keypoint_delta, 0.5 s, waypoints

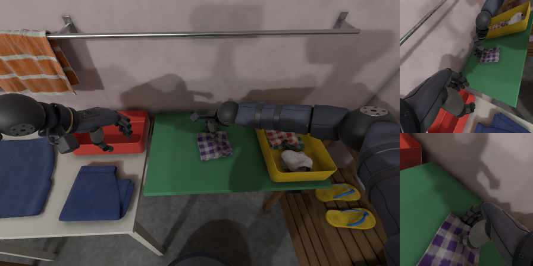R 42 578 483, -7 99 -7, -16 5 99, 36, tips 15 21 124, 21 72 125, 4 72 125, -12 73 122, -27 75 109. L -228 405 311, 5 100 7, -60 8 -79, 43, tips 15 -18 124, 21 -76 125, 4 -76 125, -13 -76 122, -28 -79 109. Base. Head 0 50. Camera 1418, 0 77 64, 100 0 0

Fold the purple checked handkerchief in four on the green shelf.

R499506496503503511506500502t500499500i500500500m500500500r500501500l500500500 L500500500497500496503500504t500500500i500500500m500500500r500500500l500500500 B500500500 E501500
